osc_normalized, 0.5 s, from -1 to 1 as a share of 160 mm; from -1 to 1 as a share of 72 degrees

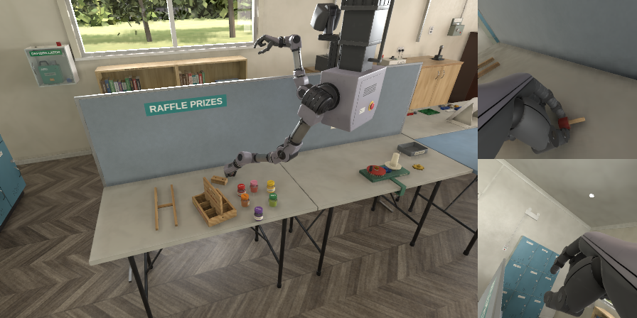R 645 -37 1528, 41 68 -61, 48 41 78, 15, tips 15 25 124, 22 68 126, 5 43 74, -11 40 66, -27 38 59. L 591 263 774, 17 -24 -95, -79 -61 1, 5, tips 16 -31 124, 22 -60 124, 5 -43 73, -11 -40 65, -27 -38 58. Base. Camera -575 1248 1789, 64 -58 -50, -68 -73 -2

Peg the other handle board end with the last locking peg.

[0.000, 0.000, 0.000, 0.000, 0.000, 0.000, 0.67, 0.000, 0.000, 0.000, 0.000, 0.000, 0.000, 0.000, 0.000, 0.000, 0.000, 0.000, 0.000, 0.000, 0.000, 0.000, -0.001, -0.001, 0.081, 0.000, 0.000, 0.000, 1.00, 0.003, -0.022, -0.006, -0.002, 0.025, -0.005, 0.000, -0.001, -0.026, -0.001, 0.000, -0.026, 0.000, 0.000, -0.013, 0.000, 0.000, 0.000]
